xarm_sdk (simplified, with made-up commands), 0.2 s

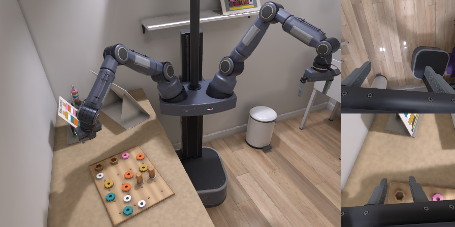R 409 -591 985, -40 -30 -87, -60 80 0, 44. L 388 498 1120, 0 0 -100, 0 -100 0, 110. Base. Camera 1331 -228 1730, -82 4 -57, 8 100 -5
right.set_servo_cartesian([408.6, -590.6, 984.8, 179.7, -30.1, -142.9])
right.set_gripper_position(337)
left.set_servo_cartesian([387.9, 497.8, 1119.5, 179.9, 0.1, 0.0])
left.set_gripper_position(850)
base.move(0.0, 0.0, 0.0)

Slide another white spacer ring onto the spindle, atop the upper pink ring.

right.set_servo_cartesian([445.9, -576.6, 945.9, 180.0, -30.0, -142.9])
left.set_servo_cartesian([387.8, 497.5, 1119.9, 179.9, 0.1, 0.0])
